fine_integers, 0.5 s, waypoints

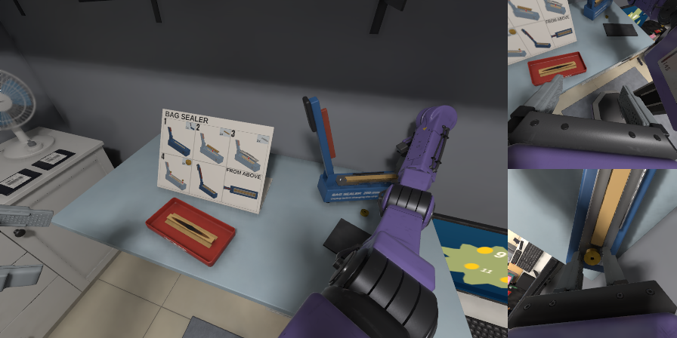R 139 -849 937, -1 0 -100, 97 -23 -1, 34. L 449 47 1167, -22 -75 -62, -97 26 3, 94. Base. Camera 110 -60 1451, 54 -53 -65, -71 -71 0
13864,-84940,93730,-24618,-19451,107,3404,44880,4690,116718,14302,-18315,6582,9400,0,0,0

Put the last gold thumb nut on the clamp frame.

13768,-84634,96212,-24134,-20030,106,3329,44889,4697,116715,14297,-18315,6585,9400,0,-6,0
